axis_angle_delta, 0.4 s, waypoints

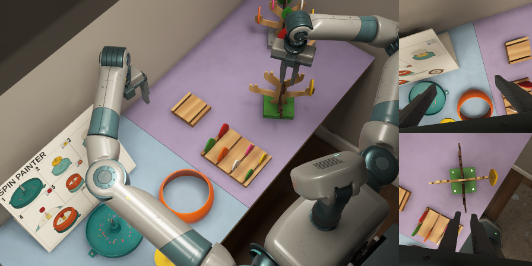R 503 -373 285, 0 -1 -100, -87 -49 0, 22. L 749 102 306, 0 0 -100, 0 -100 0, 128. Camera -81 495 1636, 40 -33 -86, -67 -75 -3

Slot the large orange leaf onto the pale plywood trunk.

right position: 1.8 13.9 -9.4; rotation: 0.04 0.01 -1.00 12.6
left position: 0.0 0.0 0.0
